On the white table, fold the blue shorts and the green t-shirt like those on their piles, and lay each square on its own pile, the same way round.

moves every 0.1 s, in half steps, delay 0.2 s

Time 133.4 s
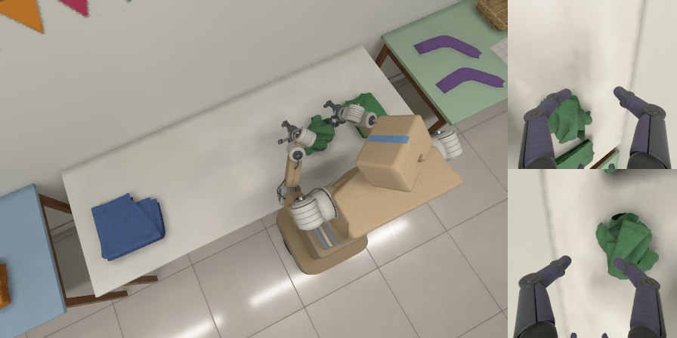C571 R585826431476585548537553424065t500459646i500540647e648817383 L533826406477585548463447576066t500541646i500459647e533818327

R522530511487498497500t500501500i500498500
R522528511486500498500t500512498i500485497
R522530511486500498500t500504500i500497500
R521528513487500497500t500509498i500487497
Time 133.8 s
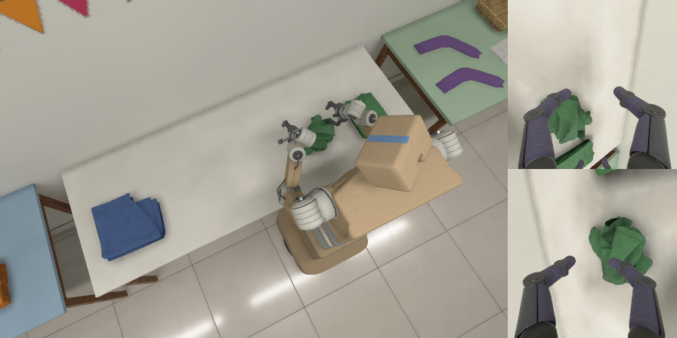C571 R589832434477589539539545420051t500465646i500533647e647819379 L533826406477585548463447576066t500541646i500459647e533818327

R521528513487500497500t500497501i500505501
R520528510487500497500
R520528510487498497500
R521528513487498497500
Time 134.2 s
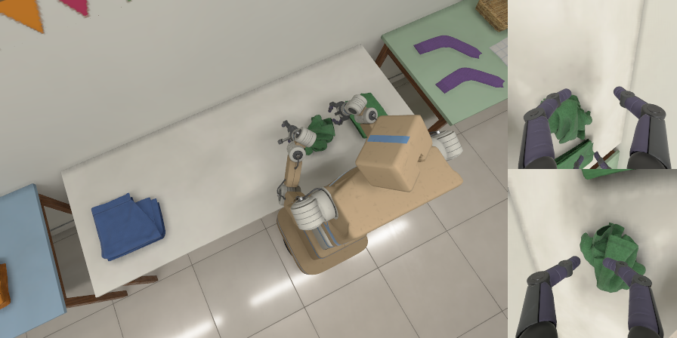C571 R593840437479593529539535415033t500474645i500523645e645819376 L533826406477585548463447576066t500541646i500459647e533818327

R519526512489500498500t500499500
R513516506493500499500
hold
hold
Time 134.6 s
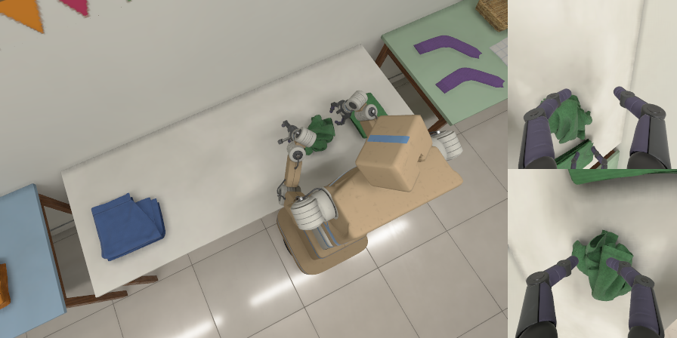C571 R597846439481596519541526412043t500470646i500529646e643818377 L533826406477585548463447576066t500541646i500459647e533818327

hold
hold
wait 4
R500502506494512498500t500503500i500497500
R499508510487524497500t500511497i500485496
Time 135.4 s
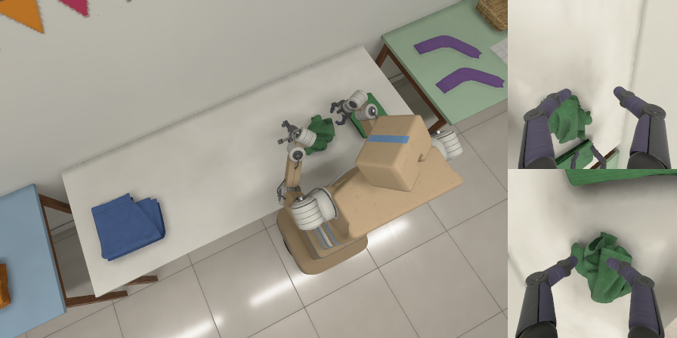C571 R598847439481596518541525412043t500469646i500530646e643818377 L533826406477585548463447576066t500541646i500459647e533818327

R498512511484530497500t500503499i500496499
R496512510484530497500t500512497i500484496
R496510510486528495500t500498501i500504502
R498510511486528495500
